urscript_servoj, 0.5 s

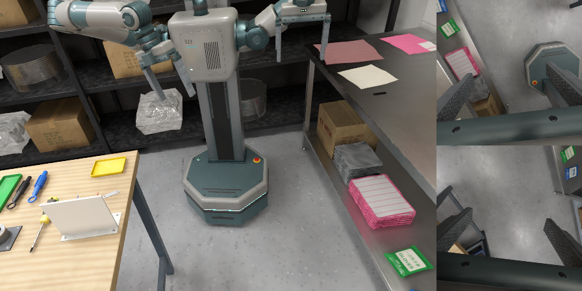R joints 124 25 -100 102 -60 72 -85, 560 -4 277, 10 28 -95, 35 89 30, 128. L joints -5 126 28 115 -49 91 -143, 411 399 321, 0 0 -100, 0 -100 0, 128. Torso joints 637. Base. Camera 1381 311 736, -76 -18 -63, -14 98 -12
servoj([2.1641, 0.4423, -1.7437, 1.7720, -1.0524, 1.2524, -1.4797]) # right
rq_move(0) # right
servoj([-0.0908, 2.1940, 0.4946, 2.0098, -0.8562, 1.5964, -2.5017]) # left
rq_move(0) # left
set_torso([0.637])
set_base([0.000, 0.000, 0.0000])

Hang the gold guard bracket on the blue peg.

servoj([2.0705, 0.6337, -1.8349, 1.9439, -1.2659, 0.8966, -1.1455]) # right
servoj([-0.0902, 2.1947, 0.4949, 2.0082, -0.8557, 1.5984, -2.5027]) # left
set_torso([0.636])
set_base([0.000, 0.000, 0.0003])
